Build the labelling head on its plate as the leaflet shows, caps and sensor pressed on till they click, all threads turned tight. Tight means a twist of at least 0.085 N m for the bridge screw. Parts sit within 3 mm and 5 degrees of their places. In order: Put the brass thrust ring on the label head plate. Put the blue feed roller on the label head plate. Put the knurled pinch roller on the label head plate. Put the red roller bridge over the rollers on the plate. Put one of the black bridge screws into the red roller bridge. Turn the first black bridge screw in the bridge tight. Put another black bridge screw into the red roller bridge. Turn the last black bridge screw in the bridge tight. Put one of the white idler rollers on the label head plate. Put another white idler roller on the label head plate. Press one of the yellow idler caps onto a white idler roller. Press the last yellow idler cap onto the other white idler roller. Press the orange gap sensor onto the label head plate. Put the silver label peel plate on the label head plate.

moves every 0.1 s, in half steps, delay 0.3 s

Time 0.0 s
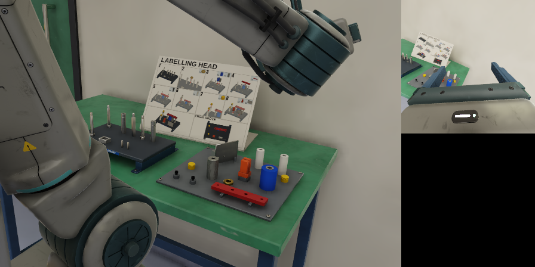C521 R544519402529509595588459477110e451480316

hold
B500500503
B500500510
B500500521
B500500532
B500500542
R499500502 B500500551
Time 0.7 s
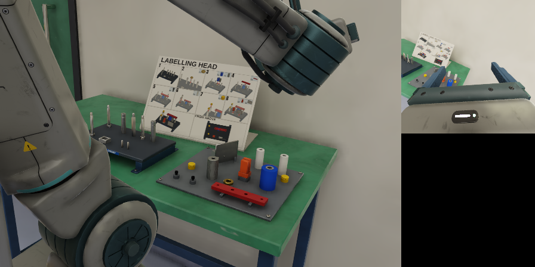C521 R543519403528509596589459478110e451480316

B500500559
B500500565
B500500571
B500500576
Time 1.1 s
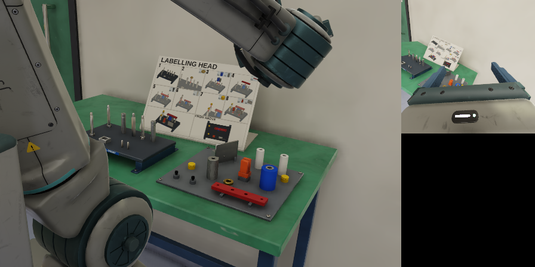C521 R531519414513509599591459492110e453480314

R498500499 B500500581
B500500584
B500500585
B500500584
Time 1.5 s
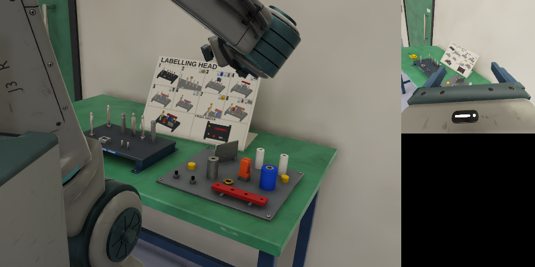C521 R512519426491509599591459512110e458480312

B500500582
B500500580
B500500576
B500500570
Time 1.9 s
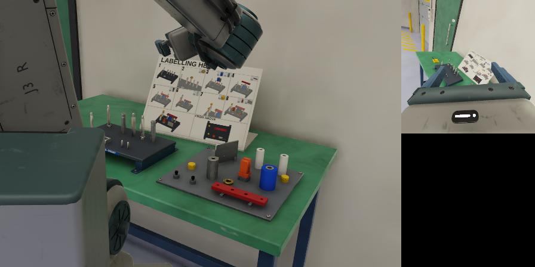C521 R488519435468509594585459533110e463480310

B500500563
B500500556
B500500547
R502500501 B500500537
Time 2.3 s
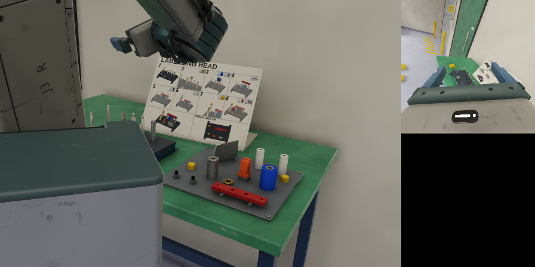C521 R467519437449509586576459550110e467480310

B500500527
B500500517
R502500501 B501500508
B507500504
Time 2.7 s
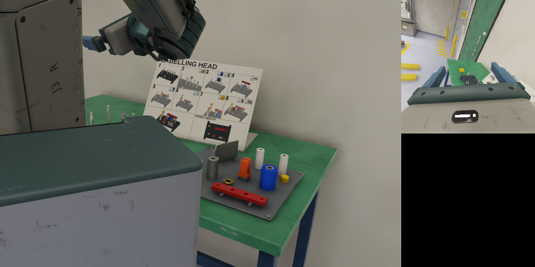C521 R455519437439509579570459558110e470480311

B519500508
B534500515
B547501521
B556501526
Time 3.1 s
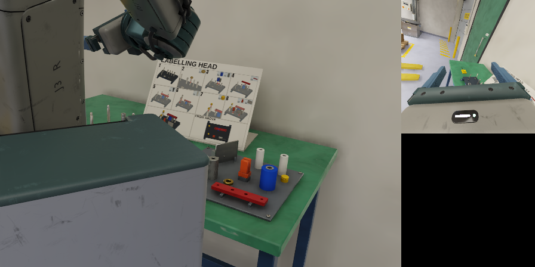C521 R451519439438509578569459560110e469480314

R497500501 B561502528
B563502529
B562502528
B557501524
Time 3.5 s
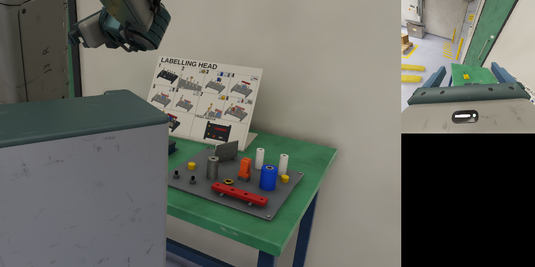C521 R432519457432509573564459565110e459480333

B549501521
B538501517
B524500512
B510500503
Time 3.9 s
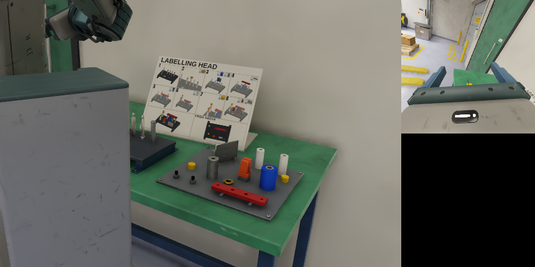C521 R413519474428509568560459569110e449480349

hold
hold
hold
hold
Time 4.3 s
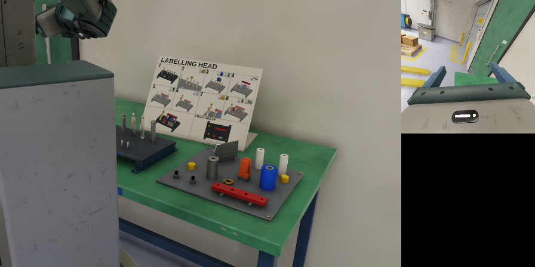C521 R405519479426509566558459571110e443480359

R502500501
hold
hold
hold
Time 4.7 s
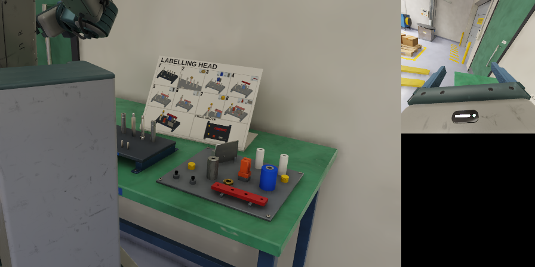C521 R405519479426509566558459570110e443480359

R519494501496504498460
R540492502492506494460
R570500504486512492460
R593516507482516490463
R606528510479520489500
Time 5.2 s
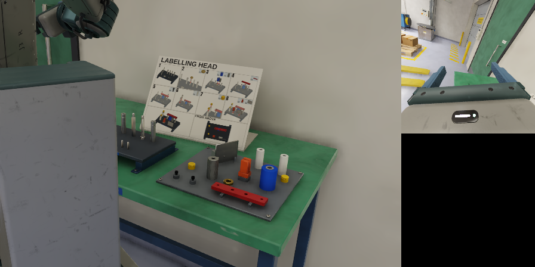C521 R408518480427511567559460570093e443480357

R613534511474522489500
R612538508472522488500
R610542507472524488500
R608544506472526490500
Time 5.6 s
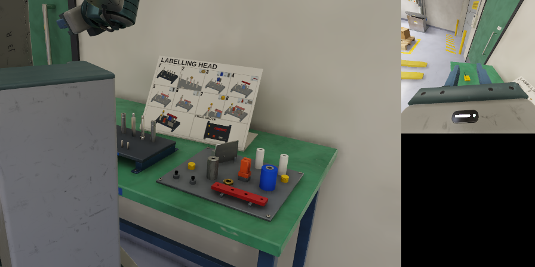C521 R427522481437525573564465568040e439479358

R604544507471526492500
R600546505471526492500
R597548506471526492500
R596548504472526495500
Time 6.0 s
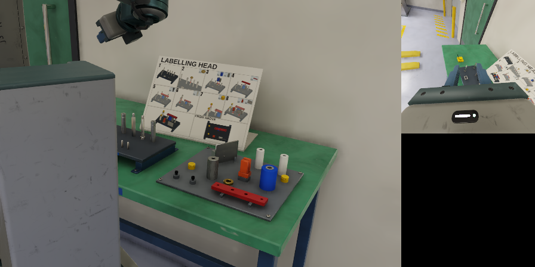C521 R450531482452544576574473562040e434476368

R594550505472526495500
R592552504472526495500
R591552501471528496500
R589554501473528497500
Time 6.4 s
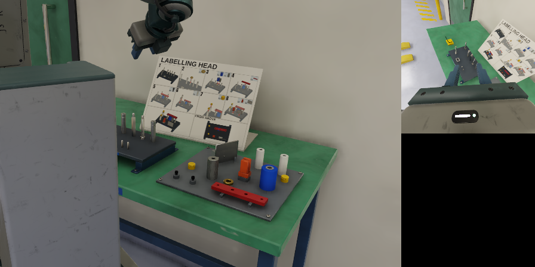C521 R471541482468562572583482553040e432473382

R588556502473528497500
R586560502472528499500
R584564501472528499500
R582570500472528499500
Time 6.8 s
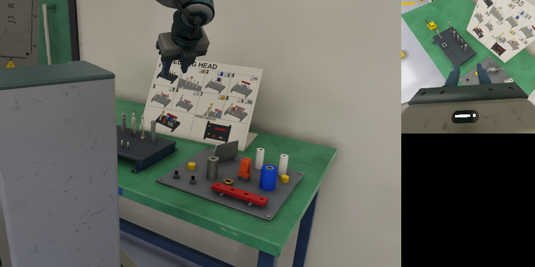C521 R487550483481574564591489540040e433473397

R581576499473528502500
R574584499473528502500
R568590498475528503500
R551588498478524501500
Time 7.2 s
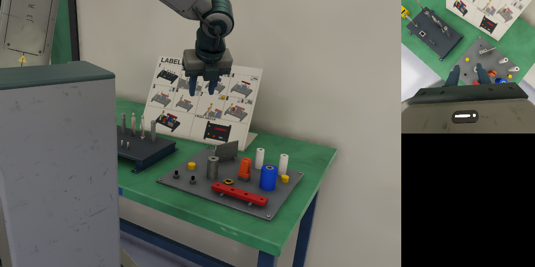C521 R505563483493586550597495523040e436477419

R534582497482520501500
R518562499487514499500
R507540499491510501500
R501518498
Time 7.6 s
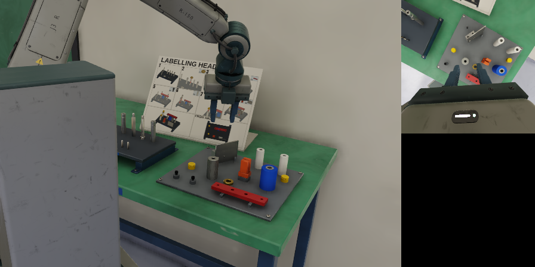C521 R519582482499594534600500504040e444488440

hold
hold
hold
R503516499
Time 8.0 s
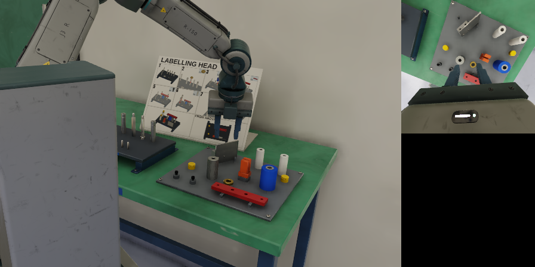C521 R522591482501596528600500497040e446493447

R506534496
R512550492500502500500
R517558490
R516566487
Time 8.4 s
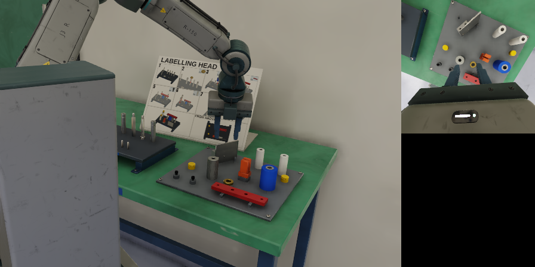C521 R522593481501596528600500497040e447495448

R515568491
R507570494
R501570498
R500562500
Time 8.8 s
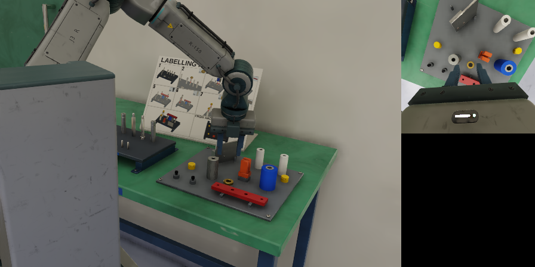C521 R525606479501596528600500496040e454500452

R500550500
R500534500
R500520500
R500510500
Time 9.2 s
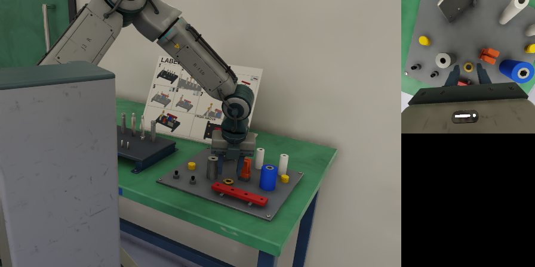C521 R526620479501596527600500496040e459507456

hold
hold
R500498500500502500460
hold
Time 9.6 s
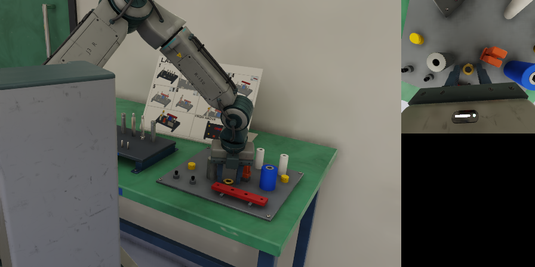C521 R526624479501596528600500496040e460508456

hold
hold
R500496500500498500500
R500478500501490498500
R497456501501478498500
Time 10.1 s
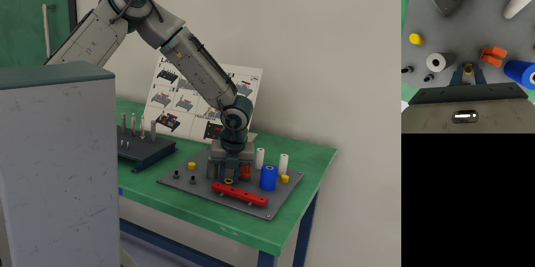C521 R526624479501596527600500495026e460508456

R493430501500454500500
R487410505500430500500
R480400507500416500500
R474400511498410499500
